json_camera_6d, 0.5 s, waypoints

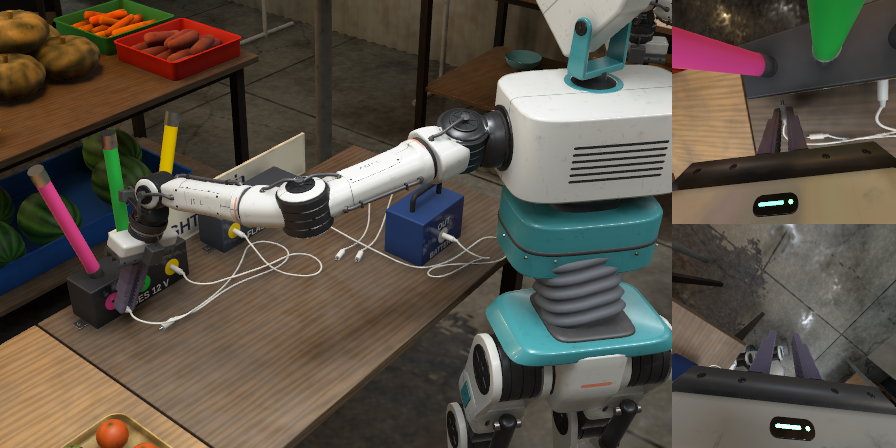R 668 -273 1984, 0 84 54, 98 11 -16, 30. L -405 153 1642, -33 82 46, 61 -18 77, 10. Base. Camera 1068, 0 -84 -54
{"right": {"position": [0.668, -0.273, 1.984], "rotation": [0.192, -0.525, 0.829, 0.981, 0.105, -0.161], "gripper": 0.030}, "left": {"position": [-0.405, 0.153, 1.642], "rotation": [-0.717, -0.537, 0.445, 0.614, -0.182, 0.768], "gripper": 0.010}, "base": [0.000, 0.000, 0.000]}

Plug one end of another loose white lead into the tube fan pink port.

{"right": {"position": [0.668, -0.273, 1.984], "rotation": [0.192, -0.525, 0.829, 0.981, 0.105, -0.161], "gripper": 0.030}, "left": {"position": [-0.423, 0.145, 1.656], "rotation": [-0.711, -0.544, 0.446, 0.619, -0.183, 0.764], "gripper": 0.000}, "base": [0.000, 0.000, 0.000]}
